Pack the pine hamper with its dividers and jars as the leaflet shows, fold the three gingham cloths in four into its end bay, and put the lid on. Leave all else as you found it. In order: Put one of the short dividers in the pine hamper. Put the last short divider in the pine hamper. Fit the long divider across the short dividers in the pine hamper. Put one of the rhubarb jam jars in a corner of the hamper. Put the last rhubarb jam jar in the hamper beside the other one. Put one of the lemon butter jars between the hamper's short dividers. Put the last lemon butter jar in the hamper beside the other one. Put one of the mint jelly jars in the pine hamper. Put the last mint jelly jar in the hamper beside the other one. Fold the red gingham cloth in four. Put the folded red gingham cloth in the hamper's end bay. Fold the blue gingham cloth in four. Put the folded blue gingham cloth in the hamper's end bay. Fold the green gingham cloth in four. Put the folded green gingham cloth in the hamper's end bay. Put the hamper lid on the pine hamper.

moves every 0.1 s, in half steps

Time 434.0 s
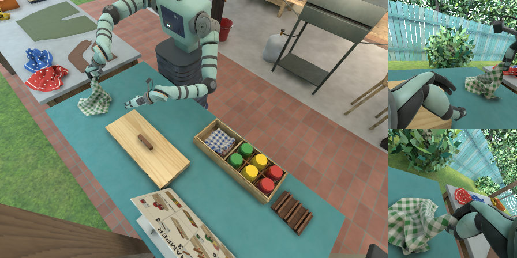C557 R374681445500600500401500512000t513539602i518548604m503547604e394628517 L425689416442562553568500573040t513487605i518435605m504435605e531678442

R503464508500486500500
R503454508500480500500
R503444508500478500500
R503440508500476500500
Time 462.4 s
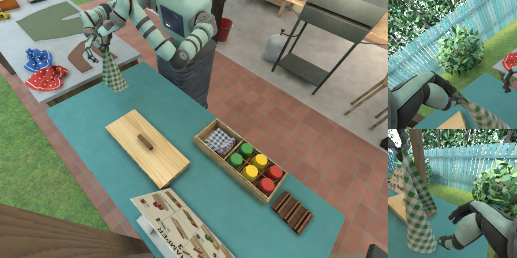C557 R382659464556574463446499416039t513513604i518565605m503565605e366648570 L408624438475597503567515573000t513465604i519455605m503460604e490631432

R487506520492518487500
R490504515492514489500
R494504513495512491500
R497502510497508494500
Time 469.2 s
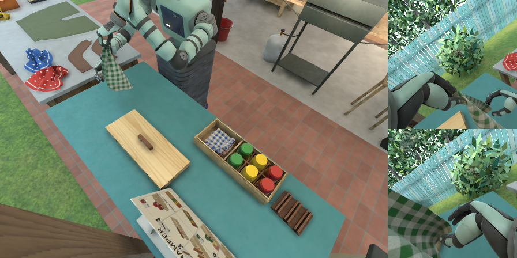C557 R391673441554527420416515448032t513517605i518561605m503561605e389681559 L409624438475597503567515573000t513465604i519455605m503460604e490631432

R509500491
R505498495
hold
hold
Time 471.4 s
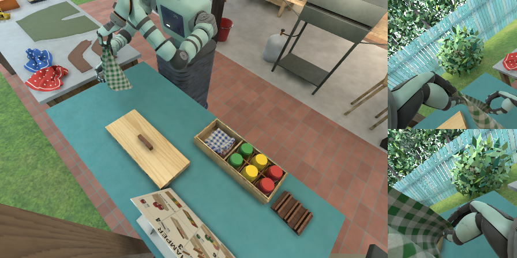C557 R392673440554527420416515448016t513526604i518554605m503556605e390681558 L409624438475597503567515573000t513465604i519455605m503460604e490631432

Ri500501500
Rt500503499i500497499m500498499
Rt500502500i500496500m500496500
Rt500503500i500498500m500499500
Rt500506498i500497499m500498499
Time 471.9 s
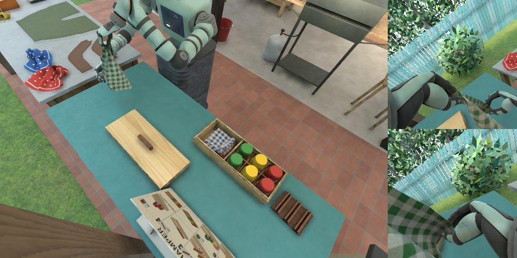C557 R392673440554527420416515448015t513526604i518553605m503554605e390681558 L409624438475597503567515573000t513465604i519455605m503460604e490631432

Rt500501500i500498500m500497500
Rt500499500i500500501m500499500
Rt500501500i500498500m500499500
Rt500500501i500498500m500497500
Rm500499500
Rt500498501i500500501
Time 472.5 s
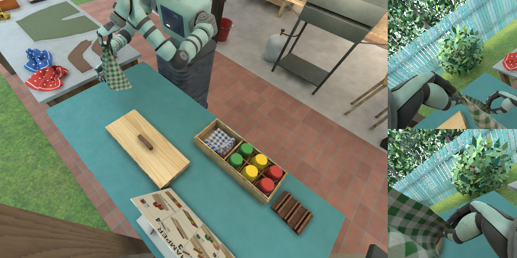C557 R392673440554527420416515448009t513529604i518550605m503551605e390681558 L409624438475597503567515573000t513465604i519455605m503460604e490631432

Rt500501500i500499500m500499500
Rt500505499i500496499m500498500
Rt500504500i500495500m500497500
Rt500504500i500496500m500495500
Ri500496500
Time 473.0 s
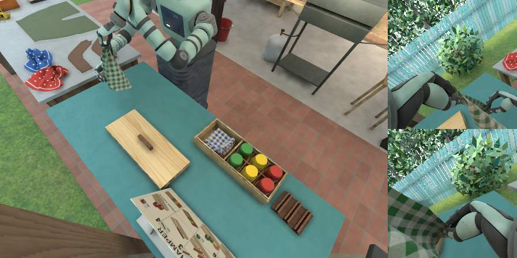C557 R392673440554527420416515448002t513532604i518546606m503548605e390681558 L409624438475597503567515573000t513465604i519455605m503460604e490631432

Rt500504500i500495499m500495500
Ri500495499m500495500
Rt500505500i500495499m500495500
Rt500506500i500495499m500495500
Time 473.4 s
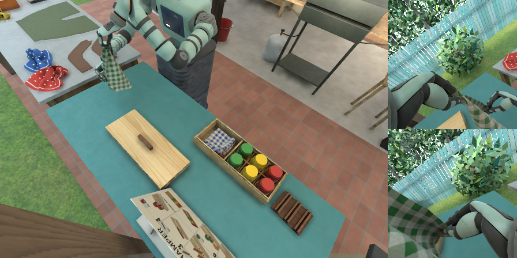C557 R392673440554527420416515448000t513533605i518543606m503542606e390681558 L409624438475597503567515573000t513465604i519455605m503460604e490631432

Rt500507499i500495498
Rt500508498i499494498m501497499
Rt501513495i498491496m501495497
Rt501517494i498489496m501494497
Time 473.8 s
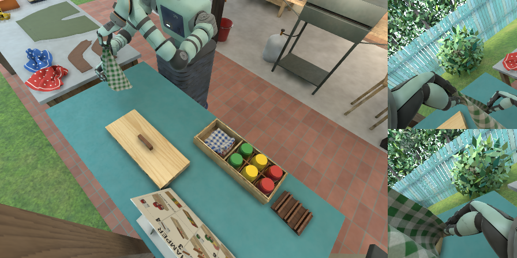C557 R392673440554527420416515448000t513534606i518543606m504541606e390681558 L409624438475597503567515573000t513465604i519455605m503460604e490631432

Rt501516494
Ri499489496m500494497
hold
hold
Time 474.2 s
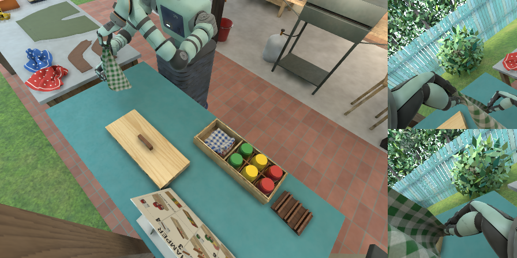C557 R392673440554527420416515448000t513534606i518542605m503539606e390681558 L409624438475597503567515573000t513465604i519455605m503460604e490631432

Rt501517494
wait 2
R499496504502500500500 L502498502
R497494506505500503500 L502500500
R495490507507498507500 L504502497498500498500
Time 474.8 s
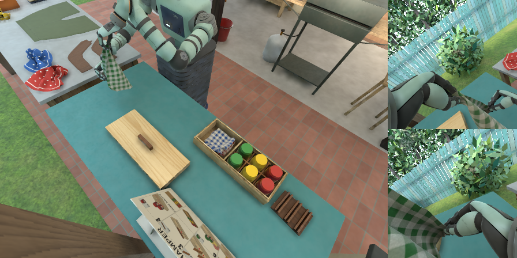C557 R391673441553530421416515448000t513534606i518542605m503539605e390681558 L409625438476597503567515573000t513465604i519455605m503460604e490631432

R491488509509496509500 L503502495
R488486514512494513500 L503504494497498496500
R484482516514492516500 L505508491
R482480519519492518500 L505508489497500496500
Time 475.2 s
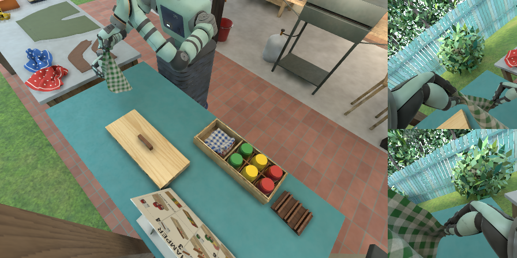C557 R388671444553543427417511446000t513534606i518542605m503539605e384675559 L409627435478597501567514573000t513465604i519455605m503460604e491632431

R480478519519492520500 L504510487497500496500
R478478519519492520500 L504510485497498496500
R478478519521492519500 L504510487497498496500
R480478519521492521500 L504510487497500496500
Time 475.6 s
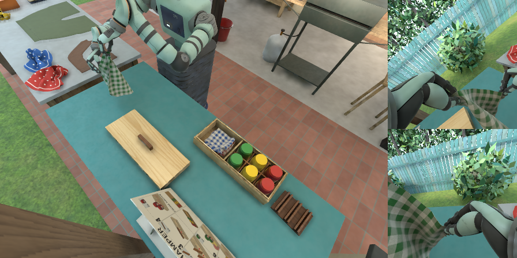C557 R383667448549561438419507442000t513535605i518542605m503539605e376665559 L410629432481598500567513573000t513465604i519455605m503460604e491633431

R480478519521492521500 L506510487497500496500
R482478519521492519500 L506510487497500496500
R484478516519492520500 L504512487497498496500
R484476514519492522500 L502514488497498494500
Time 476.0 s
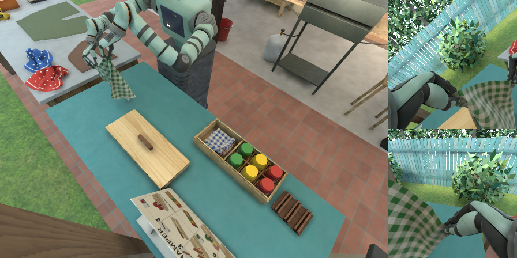C557 R378664452542576451421503438000t513535605i518542605m503539605e371655559 L410633429484599498567512573000t513465604i519455605m503460604e492635431

R486476514519492522500 L503514490
R488474514519494524500 L503514492497500496500
R491472511517494524500 L503516492497500496500
R493472509517494524500 L501518494497500496500
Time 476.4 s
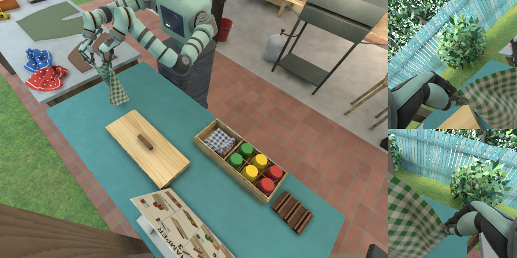C557 R375659454529589464424498435000t513535605i518542605m503538605e369647556 L410637426487599496567511573000t513465604i519455605m503460604e493636431

R493472509517496524500 L499520494497500496500e495520505
R493472507517496522500 L499520494497500496500
R493472507517496522500 L499518494497498496500
R493472509517494524500 L501518494
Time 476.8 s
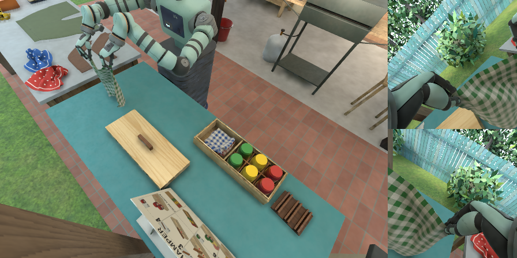C557 R372655456516595475427495432000t513536605i518542605m503539605e368639553 L410641425490599495567511573000t513465604i519455605m503460604e492639431

R495474511517494524500 L501518494497500496500
R495474509515496522500 L501518494497500496500
R495476507515496520500 L501516496498500498500
R497482506512496516500 L501512496498500498500
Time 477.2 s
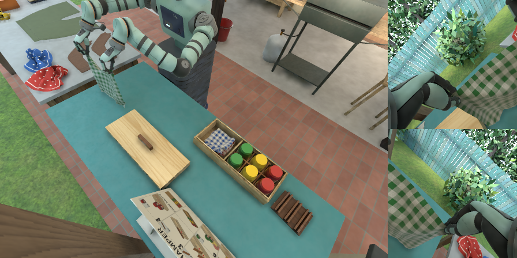C557 R370650458499599488431491428000t512536605i518541605m503539605e369632550 L410646423492599493567510573000t513465604i519455605m503460604e493642432

R499484504510498513500 L499508496
R501488504505498509500 L500504498
R501492504503498506500 L502502502500500498500
R501494504502500502500
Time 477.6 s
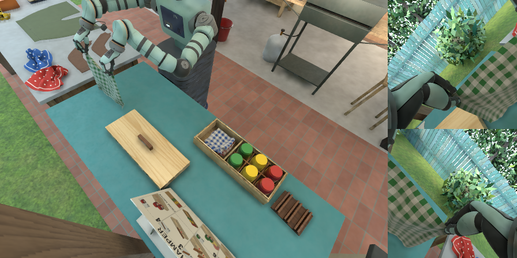C557 R369648459493599492433490427000t512536605i518541605m503539605e369630548 L409648422494600493567510573000t513465604i519455605m503460604e493642432

hold
hold
hold
hold
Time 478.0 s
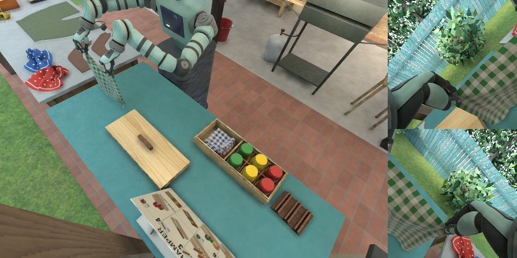C557 R369648459493599493432490427000t512536605i518541605m503539605e369630548 L409648422494600493567510573000t513465604i519455605m503460604e493642432

hold
hold
hold
hold
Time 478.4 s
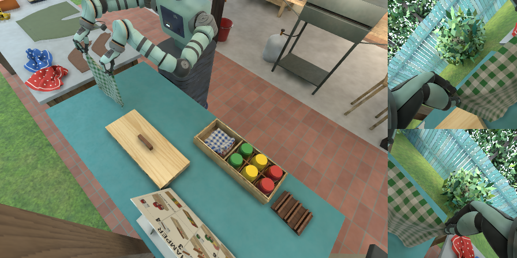C557 R369648459493599493432490427000t512536605i518541605m503539605e369630548 L409648422494600493567510573000t513465604i519455605m503460604e493642432

hold
hold
hold
hold
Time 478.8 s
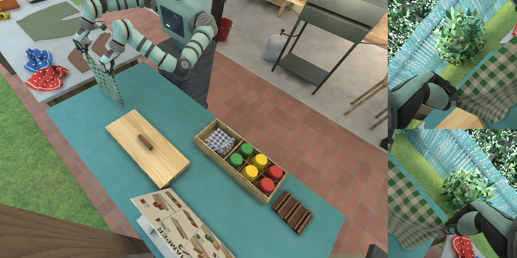C557 R369648459493599493432490427000t512536605i518541605m503539605e369630548 L409648422494600493567510573000t513465604i519455605m503460604e493642432

hold
R502500502 L502500502
R502504502 L502504502498500502500
R505512503 L505510503
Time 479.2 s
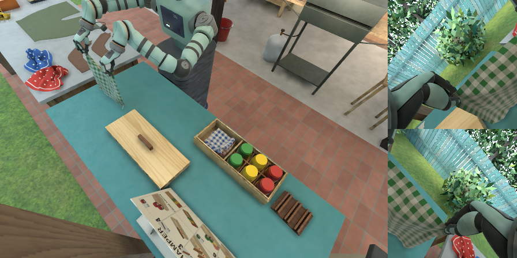C557 R369649459493599493432490427000t512536605i518541605m503539605e369630548 L409649422493599492567511573000t513465604i519455605m503460604e493643432

R505518505498500502500 L507518505
R505522507 L507522505498500502500
R507526509498498502500 L507526507496500503500
R510526511496498503500 L510526511496500503500
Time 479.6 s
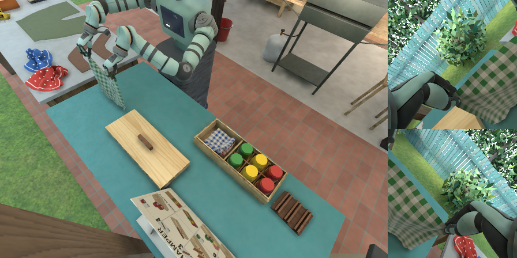C557 R370655460492599491433488427000t512536605i518541605m503539605e368633550 L411655423492599490567513573000t513465604i519455605m503460604e496647432

R512526513496500503500 L512526513498500502500
R514524516 L516524516498500502500
R517522518498500502500 L519522518498500502500
R521520521 L521518521
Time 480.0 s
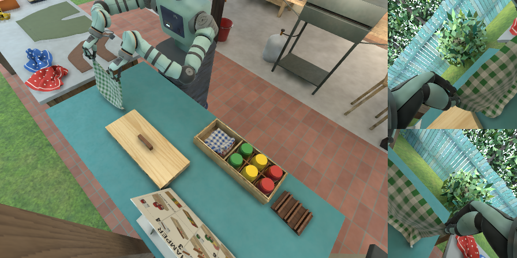C557 R373661463490599489433485427000t512536605i518541605m503539605e368638554 L414661426490599489567515573000t513465604i519455605m503460604e500652432

R524516525 L524516525
R524514527 L524516527
R526514529 L526514529
R528516528 L526514529
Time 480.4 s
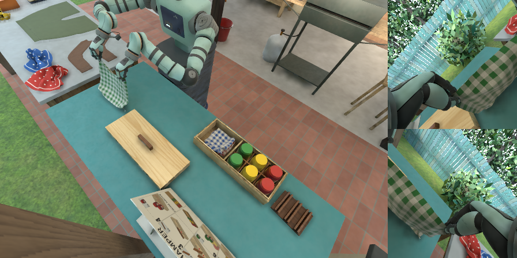C557 R379665469490599489433485427000t512536605i518541605m503539605e367640557 L419665432489599489567515573000t513465604i519455605m503460604e503656432

R528518528 L526516529
R526518529 L528520528
R526520529 L528520530
R528522530 L528522530
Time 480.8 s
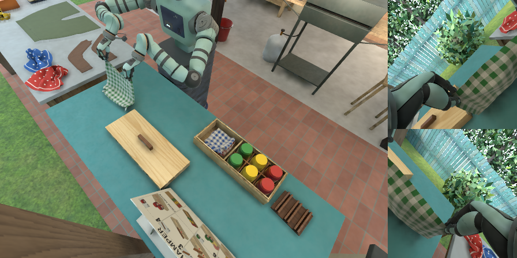C557 R384670475490599489433485427000t512536605i518541605m503539605e366642561 L425670438489599489567515573000t513465604i519455605m503460604e507660433

R530522530 L528522530
R528522530 L528520530
R528520530 L528522530
R528520530 L526522531
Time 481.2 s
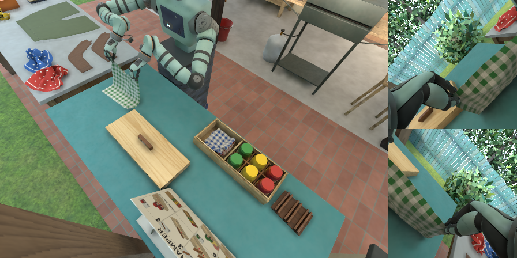C557 R390675482490599489433485427000t512536605i518541605m503539605e366645564 L431675445490599489567515573000t513465604i519455605m503460604e511664434

R528520530 L528520530
R528522530 L528520530
R530520530 L528520530
R530520530 L528518530
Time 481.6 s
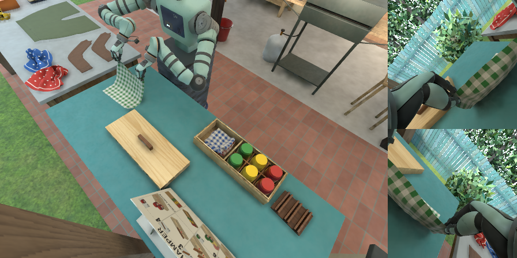C557 R395680488490599489433485427000t512536605i518541605m503539605e367649566 L436680451489599489567515573000t513465604i519455605m503460604e515668436

R528520530 L528518530
R528516528 L528518530
R528516528 L526516529
R526514527 L524512527
